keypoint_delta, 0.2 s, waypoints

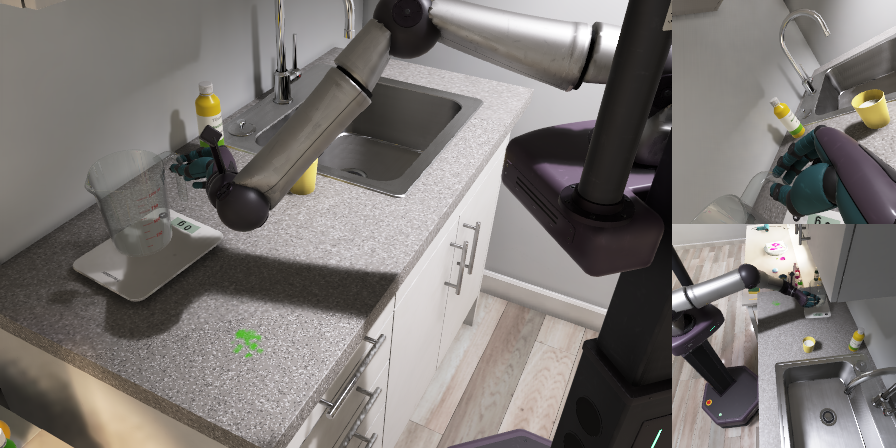R -260 578 966, -86 30 42, 44 0 90, 5, tips 15 35 125, 22 55 126, 4 55 125, -12 52 122, -28 51 109. Camera 1642, 1 59 81, 100 -1 0

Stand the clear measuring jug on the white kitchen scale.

R495502500500498501496498492t502525489i498487495m500494497r501495498l500500500
